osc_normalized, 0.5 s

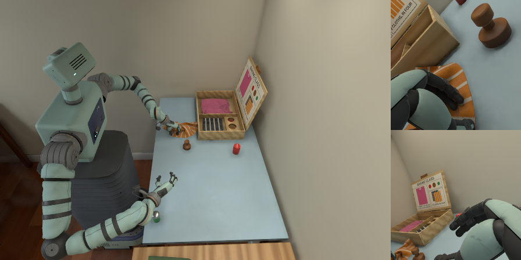R 410 -203 206, -9 94 -34, 97 15 17, 39, tips 13 13 105, 18 65 106, 3 65 106. L 419 251 13, 0 0 -100, -99 -16 0, 24, tips 13 -21 104, 18 -58 105, 4 -58 105. Base. Camera 512 -771 1042, 3 72 -70, 100 -2 2

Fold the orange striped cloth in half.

[0.000, 0.000, 0.000, 0.000, 0.000, 0.000, 0.03, 0.000, 0.000, 0.000, 0.000, 0.000, 0.000, 0.000, 0.000, 0.000, 0.003, 0.001, -0.001, 0.000, 0.000, 0.000, 1.00, 0.005, -0.105, -0.028, -0.006, 0.064, -0.014, 0.000, 0.033, -0.008, 0.000, 0.000, 0.000]
